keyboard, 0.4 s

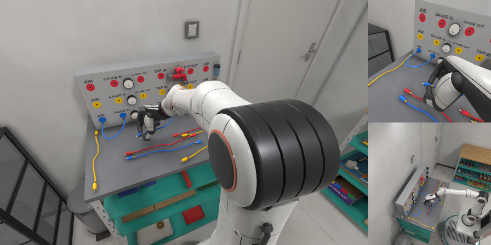R -188 521 562, -36 92 -15, -48 -4 87, 0, tips 25 50 153, 26 79 156, 9 64 89, -14 61 80, -31 59 72. Base. Head -23 38. Camera 586, 0 62 78, 100 0 0

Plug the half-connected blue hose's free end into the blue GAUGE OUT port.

> a14 r6 w29 k1 e15
